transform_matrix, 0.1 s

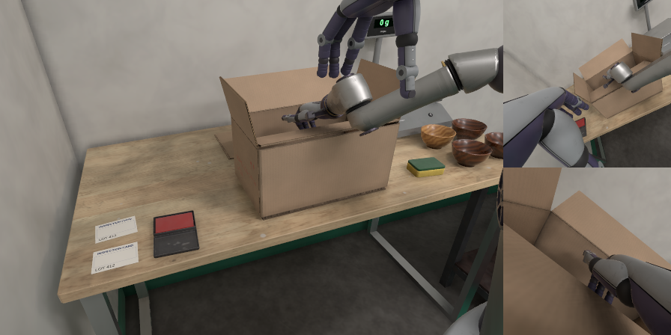R 644 -207 1033, 23 -8 -97, 91 -34 24, 0, tips 63 109 86, 24 58 109, 5 59 115, -13 55 110. L 316 60 1330, 0 0 -100, -97 24 0, 106, tips 17 12 136, 28 -115 137, 5 -116 138, -18 -116 134. Camera 75 493 1462, 66 -56 -51, -67 -75 -4
right matrix: 0.351 0.909 0.226 0.644 0.936 -0.342 -0.082 -0.207 0.003 0.240 -0.971 1.033; gripper: 0.000; thumb: 0.063 0.109 0.086; index: 0.024 0.058 0.109; middle: 0.005 0.059 0.115; ring: -0.013 0.055 0.110
left matrix: -0.239 -0.971 0.001 0.316 -0.971 0.239 -0.001 0.060 0.000 -0.001 -1.000 1.330; gripper: 0.106; thumb: 0.017 0.012 0.136; index: 0.028 -0.115 0.137; middle: 0.005 -0.116 0.138; ring: -0.018 -0.116 0.134

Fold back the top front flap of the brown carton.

right matrix: 0.351 0.914 0.203 0.632 0.936 -0.345 -0.068 -0.201 0.007 0.214 -0.977 1.023; thumb: 0.060 0.110 0.085; index: 0.024 0.056 0.107; middle: 0.005 0.056 0.113; ring: -0.013 0.054 0.108
